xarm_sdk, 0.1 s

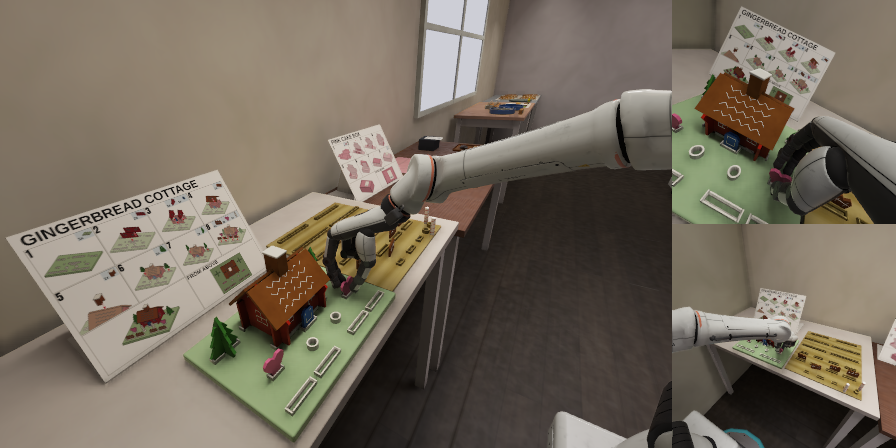R 621 -63 48, 3 20 -98, 100 2 3, 18, tips 21 47 177, 34 86 178, 9 86 178, -14 58 89, -30 56 81. Base. Camera 316 404 482, 51 -73 -46, -83 -55 -5
arm.set_servo_cartesian([621.2, -62.7, 48.3, 178.0, -11.7, 91.4])
arm.set_gripper_position(113)
arm.move_thumb(21.1, 46.8, 176.6)
arm.move_index(33.8, 86.1, 177.9)
arm.move_middle(9.0, 86.4, 178.2)
arm.move_ring(-14.1, 58.3, 88.5)
arm.move_little(-30.4, 55.9, 81.1)
base.move(0.0, 0.0, 0.0)

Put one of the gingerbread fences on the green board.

arm.set_servo_cartesian([622.2, -67.8, 67.8, 177.8, -11.1, 91.2])
arm.set_gripper_position(115)
arm.move_thumb(21.2, 46.6, 176.7)
arm.move_index(33.8, 86.2, 177.9)
arm.move_middle(8.6, 86.2, 178.1)
arm.move_ring(-14.1, 58.4, 91.4)
arm.move_little(-30.4, 55.6, 82.6)
base.move(0.2, -0.1, 0.0)
